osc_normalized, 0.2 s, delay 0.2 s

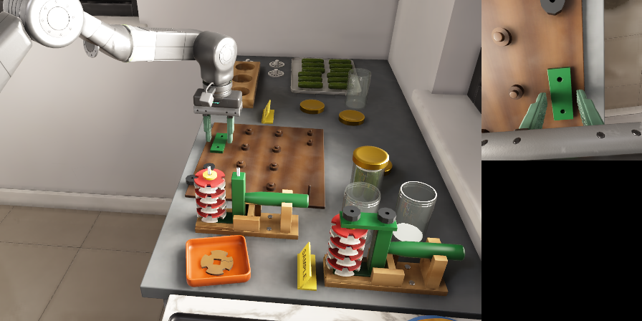R 765 -147 30, 0 0 -100, -47 88 0, 44. Base. Camera 28 -770 596, 67 50 -55, 60 -80 -1

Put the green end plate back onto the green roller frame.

[-0.002, 0.000, -0.002, 0.001, 0.003, 0.000, 0.55, 0.000, 0.000, 0.000]
